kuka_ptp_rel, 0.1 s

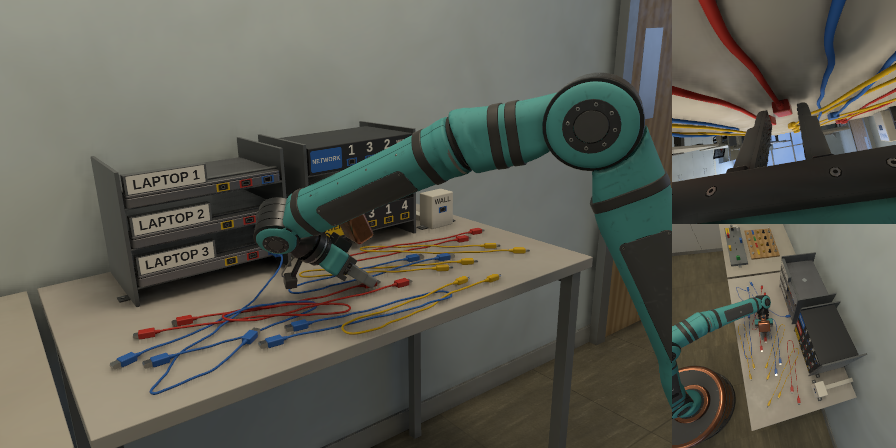R joints -41 20 95 -37 100 136, 643 329 20, 2 -78 -63, 100 2 1, 28. Camera -329 789 471, 88 -37 -30, -40 -92 -5

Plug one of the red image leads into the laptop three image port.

GRIP(0.4)
